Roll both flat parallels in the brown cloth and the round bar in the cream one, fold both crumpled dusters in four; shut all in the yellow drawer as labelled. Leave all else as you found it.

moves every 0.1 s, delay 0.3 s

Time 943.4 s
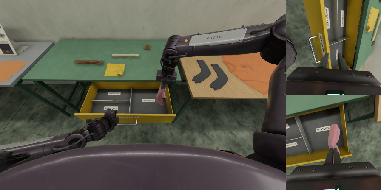C556 R536628353500600500600500492003e584524306 L460642315514576563517435574045e375570246 E500556

R504525501500497500500 L495489512497504501500
R505526501501497500500 L495489513497504500505
R504528500501497500500e499523505 L494490515497504501500
R504530500e498526505 L495491516497504501505
R505531500500499500500e497523504 L495491516497504501500
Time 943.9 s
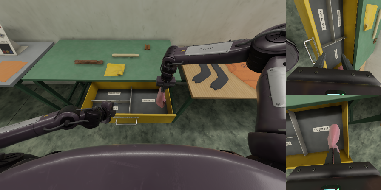C556 R538642354500600500600500498003e584533309 L456636323517579558523439576055e374566249 E500556

R504529500 L495491515497503501500
R502517499500499500500 L497494509
R501505499 L500498502500501500500
hold
hold
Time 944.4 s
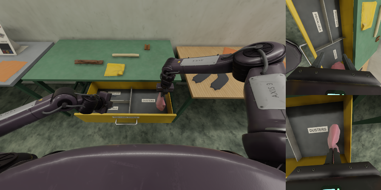C556 R539655354500600500600500500003e583544310 L454631330519582554528443577060e375567254 E500556

hold
hold
L502500500
R501499500 L502500500
hold
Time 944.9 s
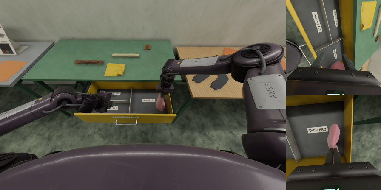C556 R539655354500600500600500500003e583544311 L454632331520582554528443577060e375566254 E500556

hold
hold
hold
hold
hold
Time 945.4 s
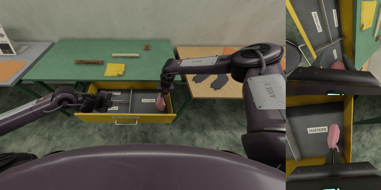C556 R539655355500600500600500500003e583544311 L454632331520582554528443577060e375567254 E500556

hold
hold
hold
hold
hold
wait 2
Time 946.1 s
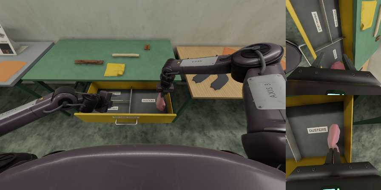C556 R539655355500600500600500500003e583544311 L454632331520582554528443577060e375567254 E500556

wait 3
R504503499
R507507499
R507509498
R505509499
R504509499
R503508499
R502508499
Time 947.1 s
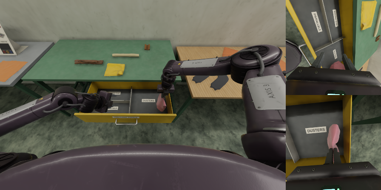C556 R541659355500600500600500500003e583546310 L454632331520582554528443577060e375567254 E500556

R501508499
R500508499
R498508499
R496509499
R495508499
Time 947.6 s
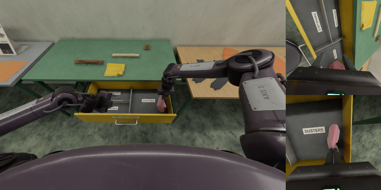C556 R542664355500600500600500500003e583549311 L454632331520582554528443577060e375567254 E500556

R494508498
R493508499
R492508499
R492508499
R493508499
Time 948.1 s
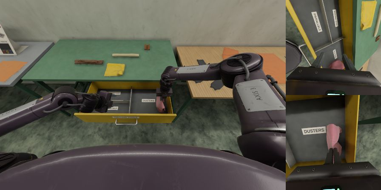C556 R539669355500600500600500500003e579553312 L454632331520582554528443577060e375567254 E500556

R494507499
R495507499
R494508499
R493508499
R493507498
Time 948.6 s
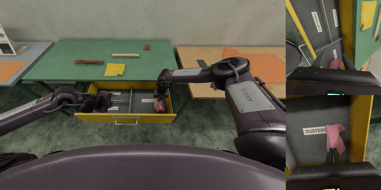C556 R535674355500600500600500500003e575557312 L454632331520582554528443577060e375567254 E500556

R494507499
R494507499
R493507499
R492507499
R493507499
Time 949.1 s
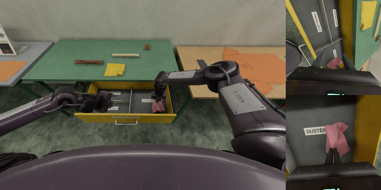C556 R531678355500600500600500500003e570561313 L454632331520582554528443577060e375567254 E500556

R493506499
R497503499
hold
hold
hold
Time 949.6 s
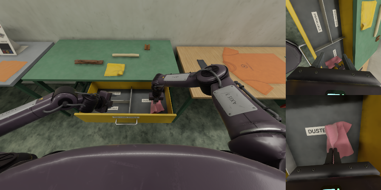C556 R527682355500600500600500500003e566564313 L454632331520582554528443577060e375567254 E500556

hold
hold
R496495499
R492491499
R490490499
R491490499
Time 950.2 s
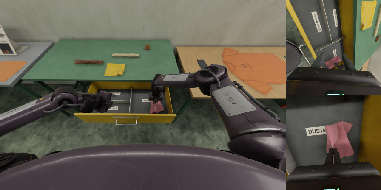C556 R527682355500600500600500500003e566564313 L454632331520582554528443577060e375567254 E500556

R491491499
R491492499
R491492499
R491493499
R491495499
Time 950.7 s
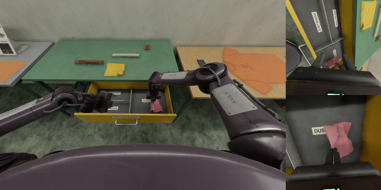C556 R520677355500600500600500500003e563561313 L454632331520582554528443577060e375567254 E500556

R491496499
R490497499
R490497499
R491498499
R491498499
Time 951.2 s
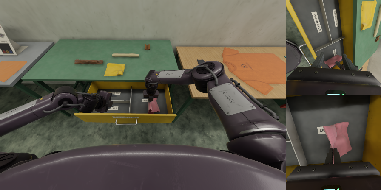C556 R515675355500600500600500500003e559561314 L454632331520582554528443577060e375567254 E500556

R492498498
R491498499
R491498499
R491499499
R491499499
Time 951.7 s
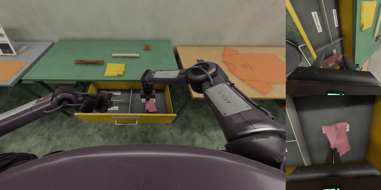C556 R510674355500600500600500500003e555562313 L454632331520582554528443577060e376567254 E500556

R492499498
R495499498
hold
hold
R502499499
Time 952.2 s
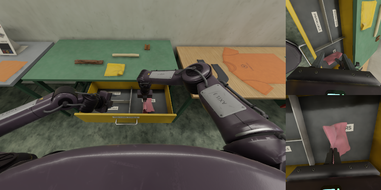C556 R504674355500600500600500500003e551562313 L455632331520582554528443577060e376567254 E500556

hold
hold
hold
L484498499500503500500
L468496499500506500500
L462494499500507500500
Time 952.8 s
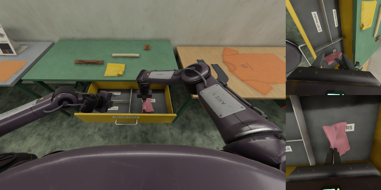C556 R504674355500600500600500500003e551562313 L455632331520582554528443577060e376567254 E500556

L462494499500507500500
L463494499501507500500
L463495500501506500500
L463495499500506500500
L463495499500507500500
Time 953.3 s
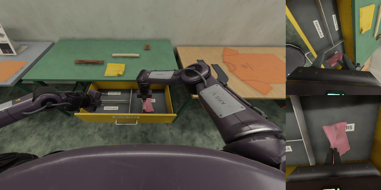C556 R504674355500600500600500500003e551562313 L435629331526582551537442573060e372546240 E500556

L463495499500507500500
L465495499500506500500
L479496499500504500500
hold
hold
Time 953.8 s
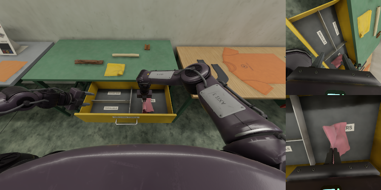C556 R505674355500600500600500500003e551563313 L414627331533582548546442568060e373534233 E500556

hold
hold
hold
L501499498
hold
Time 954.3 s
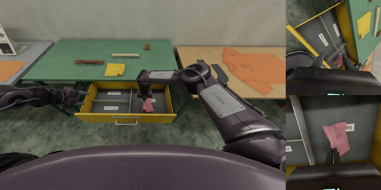C556 R505674355500600500600500500003e551563313 L412627331533582547547442567060e373534233 E500556

L501499498
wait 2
R500489497
R499480496
R498477495
R499478493
R500477492
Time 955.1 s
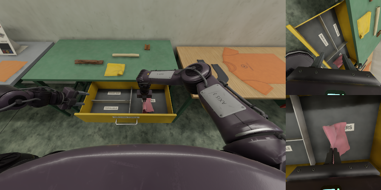C556 R504669354500600500600500500003e553560314 L412627331533582547547442567060e373533233 E500556

R500478491
R501478490
R501478489
R501479488
R501479486
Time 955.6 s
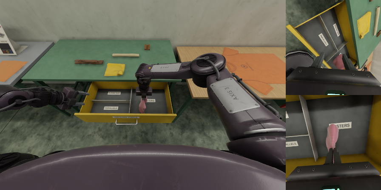C556 R503657350500600500600500500003e558552315 L412627331533582547547442567060e373533233 E500556

R501479484
R501481484
R501489490
hold
R501499499
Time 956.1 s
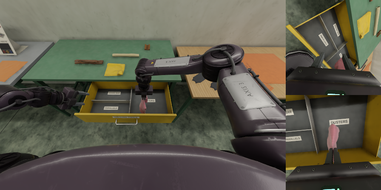C556 R503647344500600500600500500003e564545315 L412627331533582547547442567060e373533233 E500556

hold
hold
hold
B500501500
B500507500
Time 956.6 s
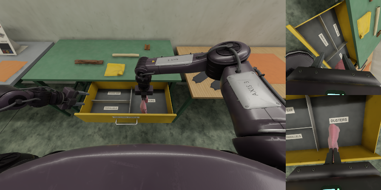C556 R503645342500600500600500500003e565545314 L412627331533582547547442567060e373533233 E500556

B500518500
B500530499
B500540499
B500546499
L498500499500500500500 B500548499
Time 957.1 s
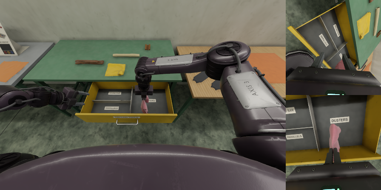C556 R502645342500600500600500500003e562545315 L411626331533582547547443567060e371533233 E500556

L501499499 B500547499
B500543499
B501535499
B501525500
B500514500
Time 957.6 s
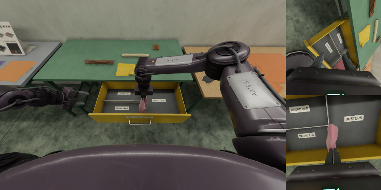C556 R504645342501600500600499500003e566545315 L413627331533582547547442567060e374533233 E500556

hold
hold
hold
hold
hold
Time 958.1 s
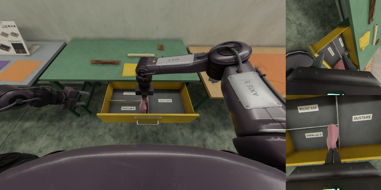C556 R504645342500600500600500500003e566545314 L413627331533582547547443567060e374534233 E500556

hold
hold
hold
hold
hold
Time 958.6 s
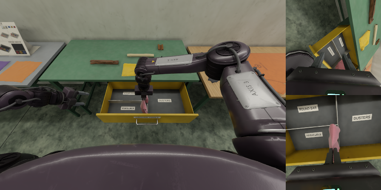C556 R503645342500600500600500500003e565545314 L412627331533582547547443567060e374533233 E500556

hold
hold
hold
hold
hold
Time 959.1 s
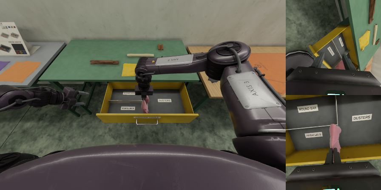C556 R503645342500600500600500500003e565545315 L412627331533582547547443567060e373533233 E500556

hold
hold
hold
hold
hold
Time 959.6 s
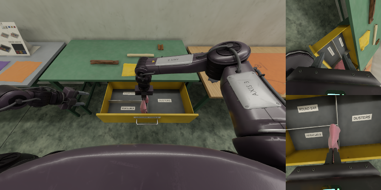C556 R503645342500600500600500500003e565545315 L412627331533582547547443567060e373533233 E500556

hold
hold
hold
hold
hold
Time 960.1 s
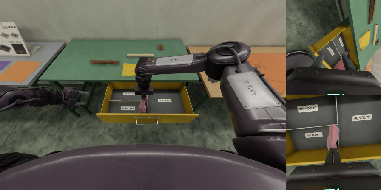C556 R503645342500600500600500500003e565545315 L412627331533582547547443567060e373533233 E500556

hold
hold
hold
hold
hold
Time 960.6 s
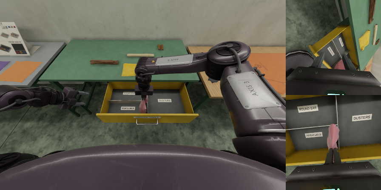C556 R503645342500600500600500500003e565545315 L412627331533582547547443567060e373533233 E500556

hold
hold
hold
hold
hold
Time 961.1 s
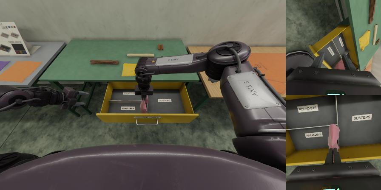C556 R503645342500600500600500500003e565545315 L412627331533582547547443567060e373533233 E500556

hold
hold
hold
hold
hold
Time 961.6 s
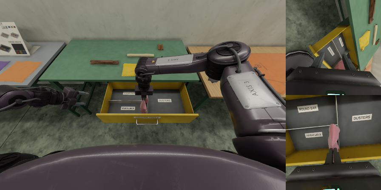C556 R503645342500600500600500500003e565545315 L412627331533582547547443567060e373533233 E500556

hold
R497502497
R492505496
R492506496
R493506497
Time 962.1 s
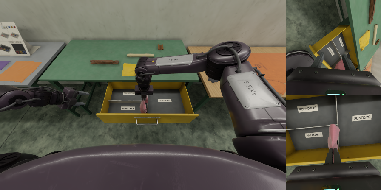C556 R503646342500600500600500500003e564545315 L412627331533582547547443567060e373533233 E500556

R496507498501499501500
R498508498
R500509498
R501509498
R502510499
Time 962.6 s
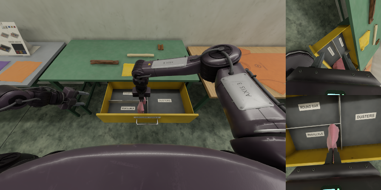C556 R499650341500600500600500501003e561548315 L412627331533582547547443567060e373533233 E500556

R503512499
R504512499
R505511499
R505511499
R505510499
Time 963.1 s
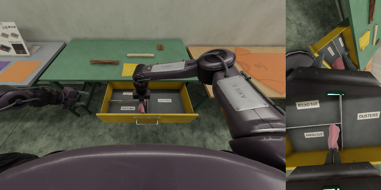C556 R500657341500600500600500501003e560552315 L412627331533582547547443567060e373534233 E500556

R506508499
R508507499
R510507499
R512506499
R514506500
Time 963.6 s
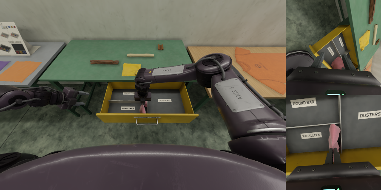C556 R503662341500600500600500501003e562555314 L412627331533582547547443567060e373534233 E500556

R515505500
R516505500
R517505500
R517505500
R516505500
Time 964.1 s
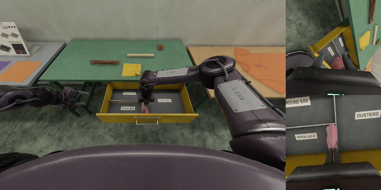C556 R509666341500600500600500501003e567556314 L412627331533582547547443567060e373533233 E500556

R515506500
R514506500
R514506500
R514507500
R513507499
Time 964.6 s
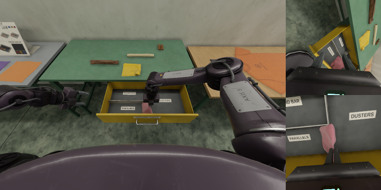C556 R517669342500600500600500501003e572557313 L412627331533582547547443567060e373533233 E500556

R512506500
R512507500
R512507500e499501501
R512507500e499501501
R512507501500500500500e502504499
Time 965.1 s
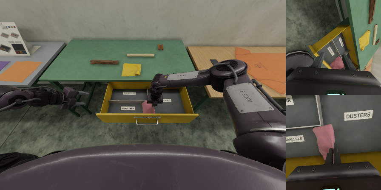C556 R524673342500600500600500501003e576559312 L412627331533582547547443567060e373533233 E500556

R513508500
R512507500
R511508500
R510507500
R507504500
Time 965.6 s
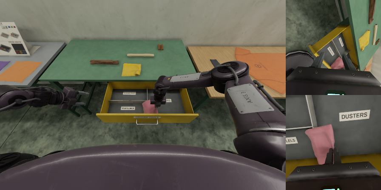C556 R531678343500600500600500501003e578560311 L412627331533582547547443567060e373533233 E500556

hold
hold
hold
hold
hold
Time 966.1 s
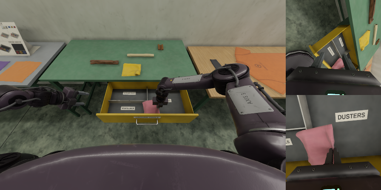C556 R534680343500600500600500501003e579561311 L412627331533582547547443567060e373533233 E500556

hold
R504505500
R507511500
R509514500
R510513500
R510511501
R510510500
